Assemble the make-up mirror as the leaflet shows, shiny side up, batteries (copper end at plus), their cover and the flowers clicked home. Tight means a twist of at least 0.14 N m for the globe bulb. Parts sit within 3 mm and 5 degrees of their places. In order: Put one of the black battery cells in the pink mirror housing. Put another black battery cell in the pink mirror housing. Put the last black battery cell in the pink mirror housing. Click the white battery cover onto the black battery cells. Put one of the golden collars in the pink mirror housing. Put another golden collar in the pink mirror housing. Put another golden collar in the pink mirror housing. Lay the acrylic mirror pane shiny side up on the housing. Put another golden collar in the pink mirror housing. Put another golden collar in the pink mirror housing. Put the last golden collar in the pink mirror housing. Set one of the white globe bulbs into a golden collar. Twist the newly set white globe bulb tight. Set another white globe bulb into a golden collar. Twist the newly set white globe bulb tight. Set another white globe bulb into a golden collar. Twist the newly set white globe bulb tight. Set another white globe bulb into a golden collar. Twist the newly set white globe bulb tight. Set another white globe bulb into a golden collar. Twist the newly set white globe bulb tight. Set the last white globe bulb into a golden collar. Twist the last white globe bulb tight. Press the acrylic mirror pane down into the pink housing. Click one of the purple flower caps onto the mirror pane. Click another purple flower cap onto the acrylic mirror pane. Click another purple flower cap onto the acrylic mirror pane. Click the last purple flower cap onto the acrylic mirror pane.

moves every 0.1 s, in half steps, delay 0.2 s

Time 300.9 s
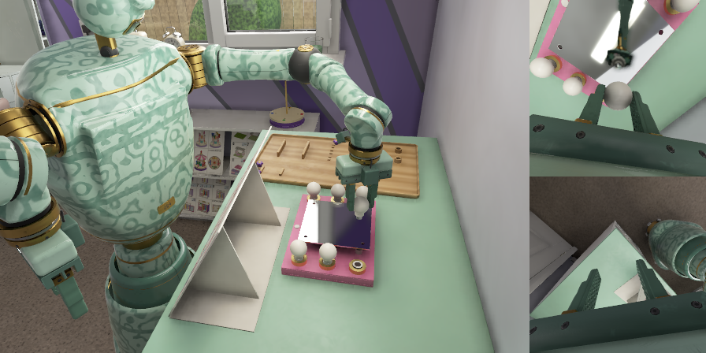C532 R424606344499600500428500569053e353562343 L545639428499600501598500520037e522574496

L493552454498488498500
L500546482
L502528498
hold
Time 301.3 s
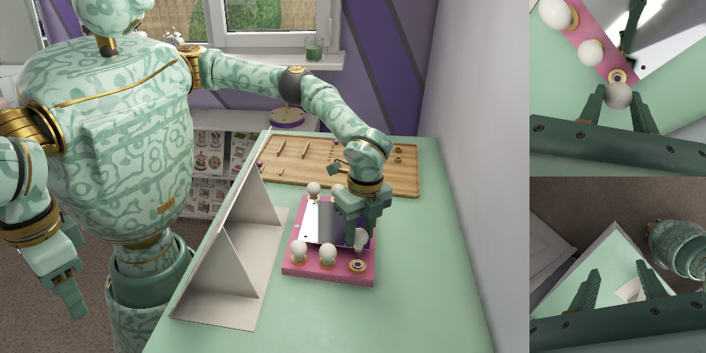C532 R424606344499600500428500569053e353562343 L542648412500600501592500540037e514581478

L500500502500500500500
L500498502
L500500502
L500514500
L500528500
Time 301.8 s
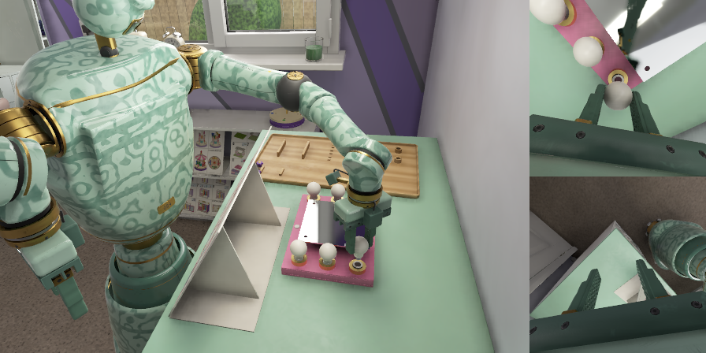C532 R424606344499600500428500569053e353562343 L542651411500600500592500540037e514583477

L500530500
L500522500
L500510502
L500504502498504500500
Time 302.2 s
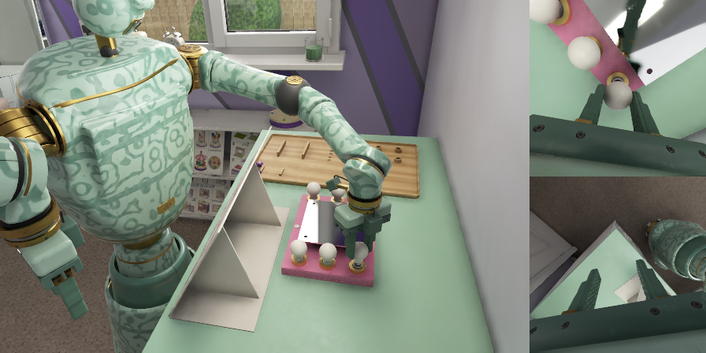C532 R424606344499600500428500569053e353562343 L542656411500600500592500540037e513586476

L500502502498522500500
L500502502500546500500
L500502502500574500500
L500502502500598498500
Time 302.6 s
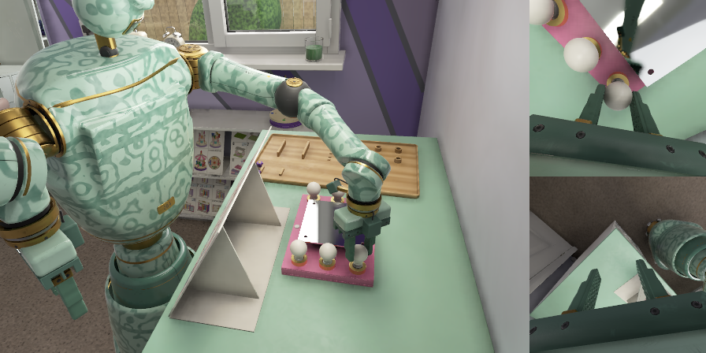C532 R424606344499600500428500569053e353562343 L542657411500600500593500537037e513586476

L500502502500610498500
L502502502498612498500
L502502500498612496500
L502502500498612496500
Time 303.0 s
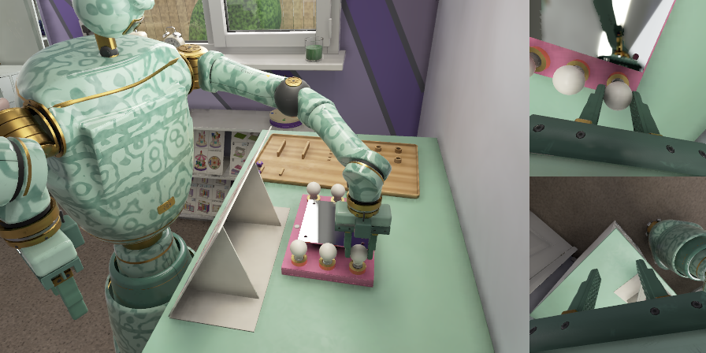C532 R424606344499600500428500569053e353562343 L542657411499600500596501471037e512586475

L502502500498612494500
L502502500496610494500
L502502500496612496500
L502502500496612496500
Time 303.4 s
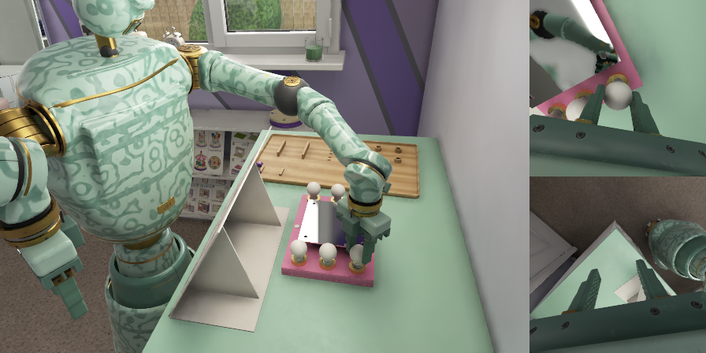C532 R424606344499600500428500569053e353562343 L542657411499600501546502411037e512585474

L502502500496612496500
L502502500496612498500
L502502500496612498500
L502502498496610498500
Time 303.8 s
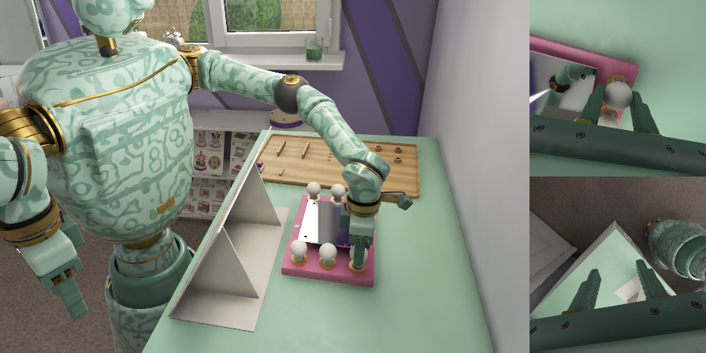C532 R424606344499600500428500569053e353562343 L542657411500600501468501405037e512584475

L502502498496612498500
L502502498496612498500
L502502498498614498500
L500502498498612498500
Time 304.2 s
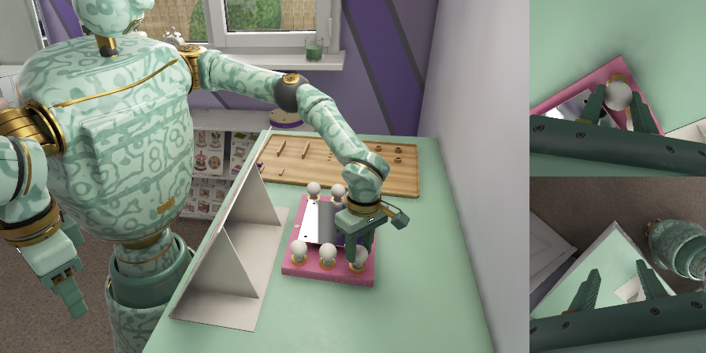C532 R424606345499600500428500569053e353562343 L542658412500600501410501457037e512583475

L500502498498612498500
L500502498498612498500
L500502498498612496500
L500502498496612496500
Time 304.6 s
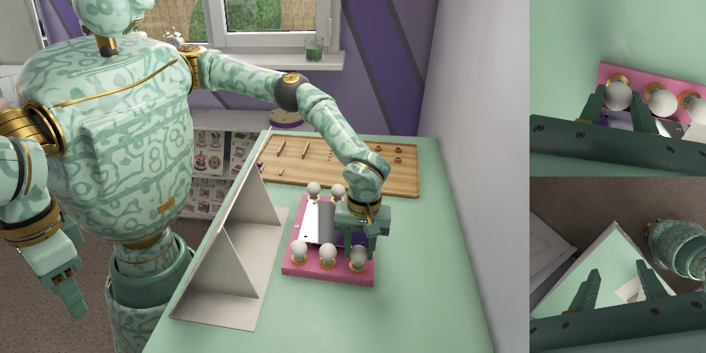C532 R424606345499600500428500569053e353562343 L542658412499600501407499536037e512582474

L500502498496612496500
L500502498496612496500
L500502498496612496500
L500502498496610498500
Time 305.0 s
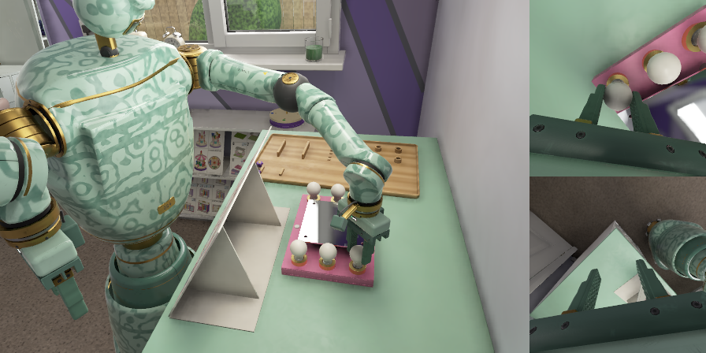C532 R424606344499600500428500569053e353562343 L542658412499600501452499587037e512582474

L500502498496590498500
L500502498496566500500
L500502500496536500500
hold
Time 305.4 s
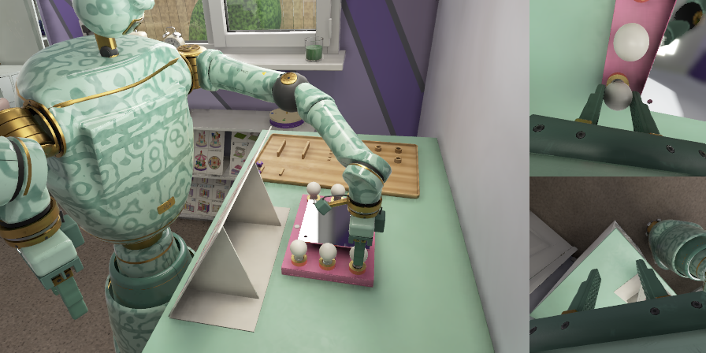C532 R424606344499600500428500569053e353562343 L542658411500600502527498596037e511582473

hold
L500500500496500502510
L500498500496498502500
L500498500498478502500
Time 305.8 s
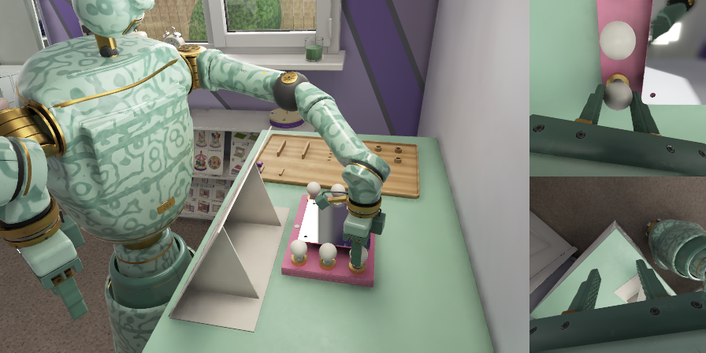C532 R424606344499600500428500569053e353562343 L542658411501600501548498588037e512581473

L498498500498454500500
L498498498500424500500
L500498500500404502500
L498500500500394504500
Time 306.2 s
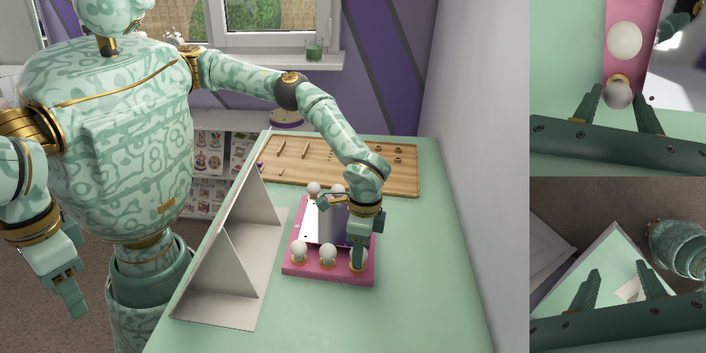C532 R424606344499600500428500569053e353562343 L542658411500600500533500595047e512581474

L500500502500390502500
L500498502500388502500
L500498500500390502500
L500500500500390502500
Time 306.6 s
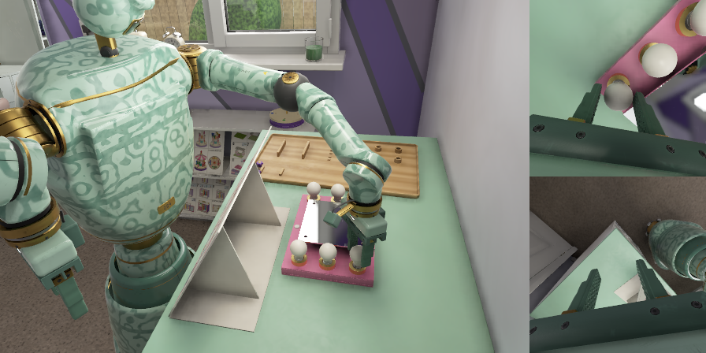C532 R424606344499600500428500569053e353562343 L542658411499600500470500595047e512582474

L498500500500390502500
L498498500502390502500
L500498500502392502500
L500498500500390502500
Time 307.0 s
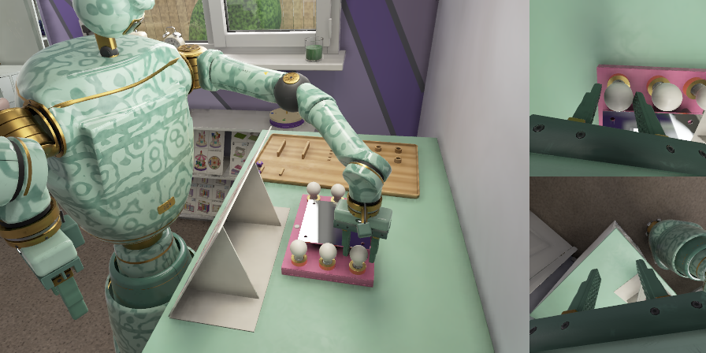C532 R424606344499600500428500569053e353562343 L542658411500600500406500534047e512582475

L500500502500390502500
L500500502500390502500
L498498502502390502500
L498498502502390502500
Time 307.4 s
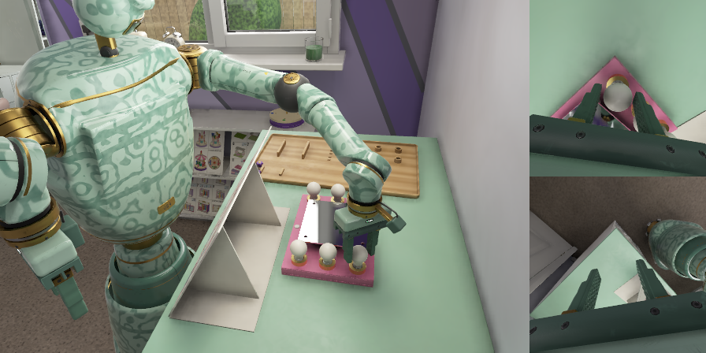C532 R424606344499600500428500569053e353562343 L542658411500600500406500466047e512583475

L500500500500390502500
L500500500500388502500
L500498502502390502500
L500498502502390502500
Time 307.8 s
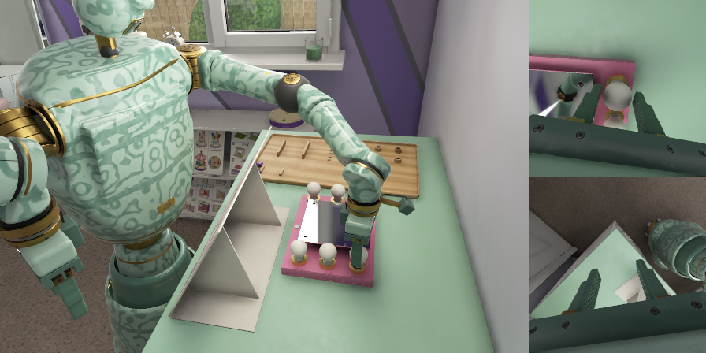C532 R424606344499600500428500569053e353562343 L542658411500600500468500405047e512583475

L498500500500390502500
L500500500500390502500
L500498502500390502500
L500498502502390502500
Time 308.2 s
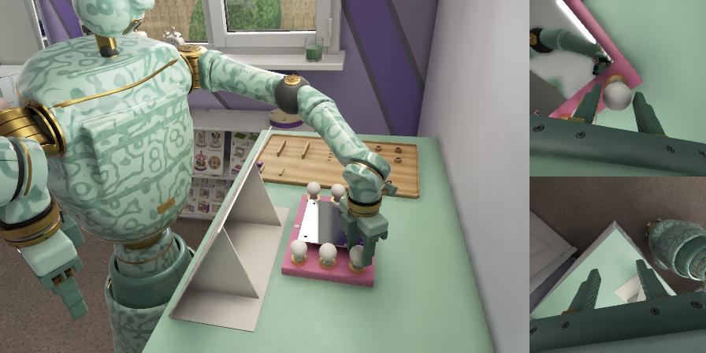C532 R424606344499600500428500569053e353562343 L542658411500600500547500412047e512584475

L500500502502390502500
L498500500500390502500
L498500500500394502500
L498498502500412502500
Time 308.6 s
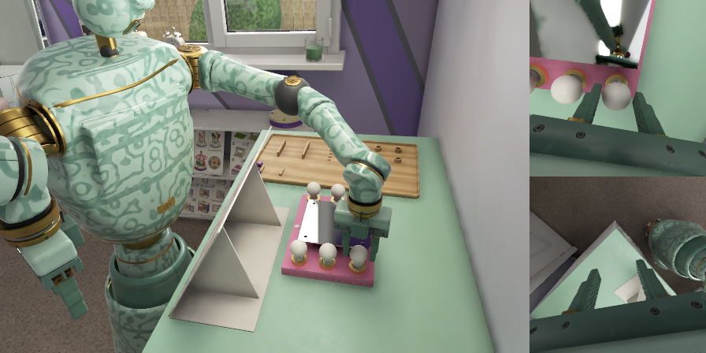C532 R424606344499600500428500569053e353562343 L542658411500600500596500472047e512585475

L500498502500436502486
L500498500500466500500
L500498500500488500500
hold
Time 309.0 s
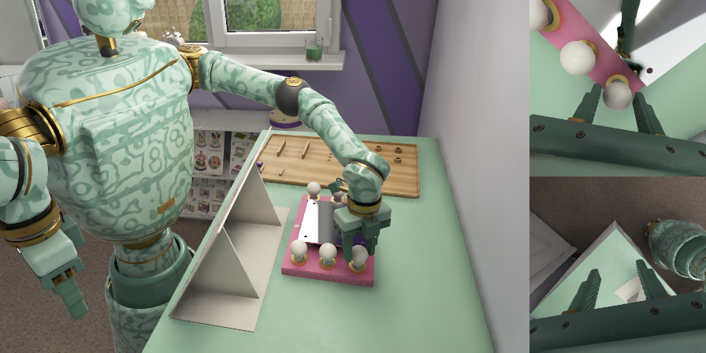C532 R424606344499600500428500569053e353562343 L542658411500600500595500531047e513586476

L500498500500504500500
L500498500500524498500
L500498500500548498500
L500500500500576498500
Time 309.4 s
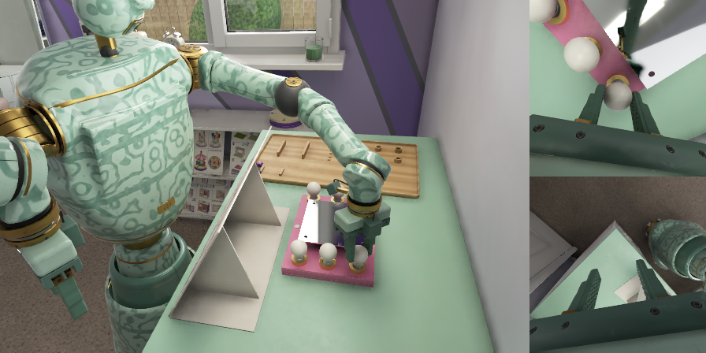C532 R424606344499600500428500569053e353562343 L542658411500600500592500539038e512586476

L500500500498598498500
L500498500498608496500
L500498500498608496500
L500498500500610496500
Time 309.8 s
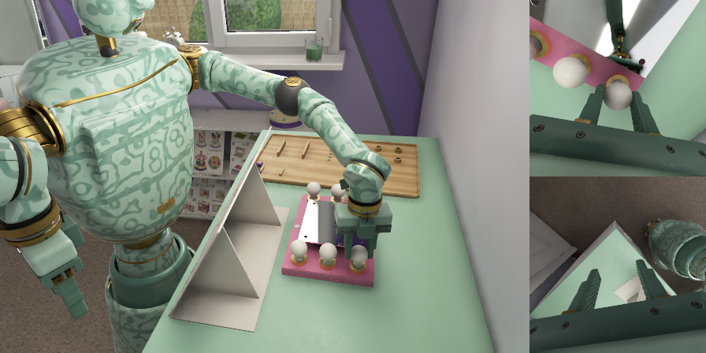C532 R424606344499600500428500569053e353562343 L542658411499600500599501489038e512585475

L500498500498610496500
L500498500498612496500
L500498500498610496500
L500498498496610496500
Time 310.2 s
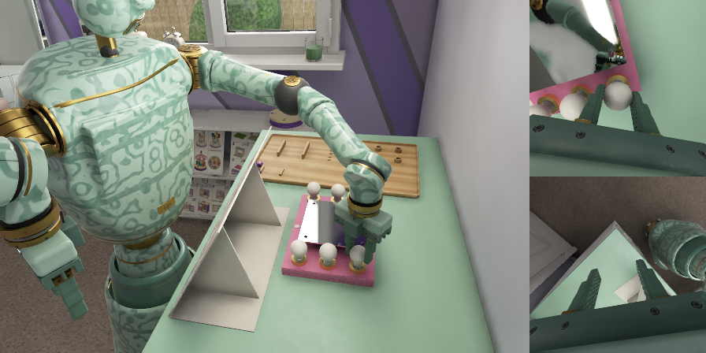C532 R424606344499600500428500569053e353562343 L542658411499600501562501421038e512584475

L500498498496610498500
L500498500496610498500
L500498500496610498500
L500498500498610498500
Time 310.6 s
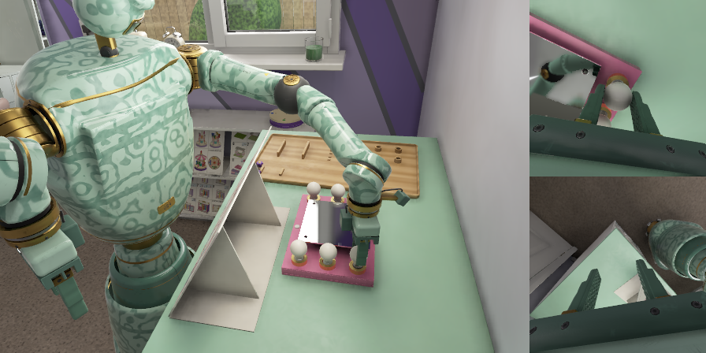C532 R424606344499600500428500569053e353562343 L542658411500600501487501401038e512584474

L500498500498612498500
L500498500498610498500
L500498500498610498500
L500498500498610498500
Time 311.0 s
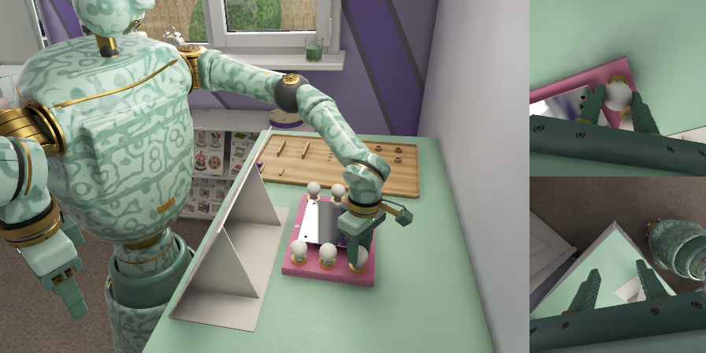C532 R424606344499600500428500569053e353562343 L542658411500600501419500441038e512583474

L500498500498610498500
L500498500498612498500
L500498500498610496500
L500498500498610496500
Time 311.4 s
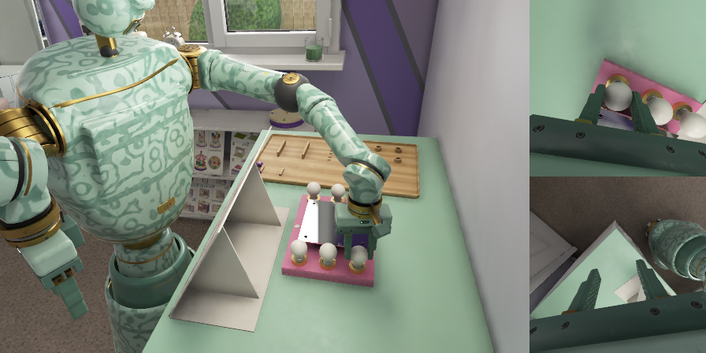C532 R424606344499600500428500569053e353562343 L542658411499600500401499517038e512582474

L500498500498610496500
L500498500498612496500
L500498500498612496500
L500498498496610496500
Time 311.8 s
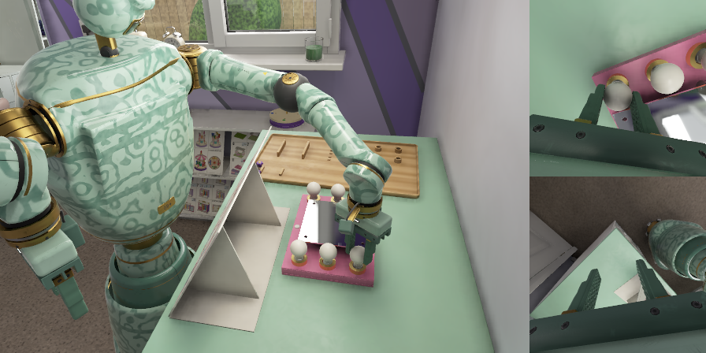C532 R424606344499600500428500569053e353562343 L542658411499600501443499582038e512582474

L500498498496606498500
L500498500498588498500
L500498500498564498500
L500498500498534500500
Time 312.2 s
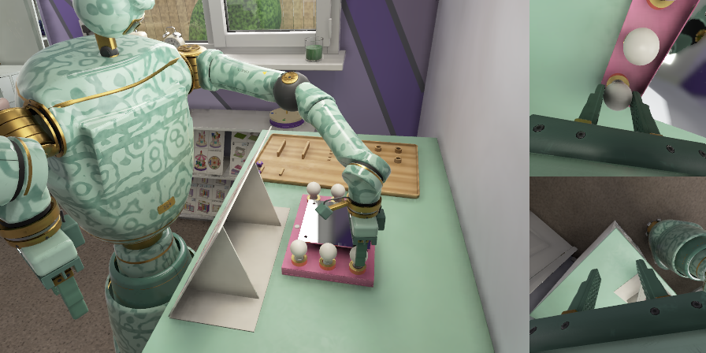C532 R424606345499600500428500569053e353562343 L542658412500600501519499598038e512581474

hold
L500498498498502500500
hold
L500498498498500500510
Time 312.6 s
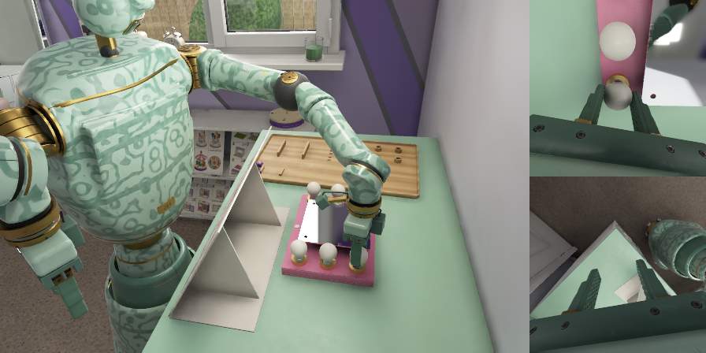C532 R424606344499600500428500569053e353562343 L542658412500600501548499588038e512581474

hold
L500496500500496500500
L500498502500478500500
L500498502500454502500
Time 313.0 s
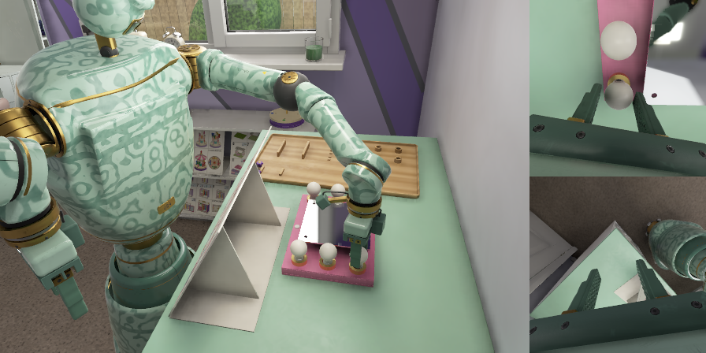C532 R424606344499600500428500569053e353562343 L542658411500600500548500588048e512581474

L498500502500424502500
L498500500500402502500
L500500500500392502500
L500498500500388502500
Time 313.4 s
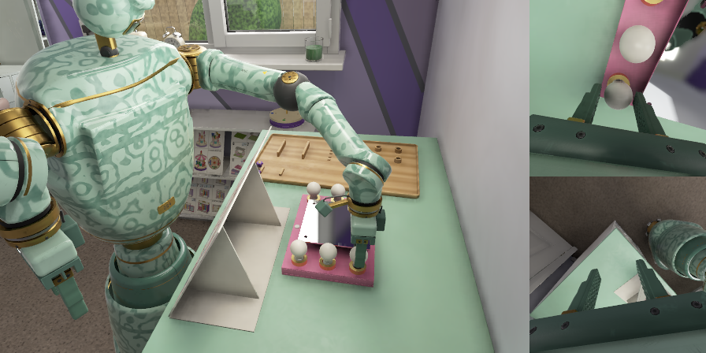C532 R424606344499600500428500569053e353562343 L542658411500600500518500598048e512581474

L498498500500390502500
L498498502500390502500
L500498502502390502500
L500498500502390502500
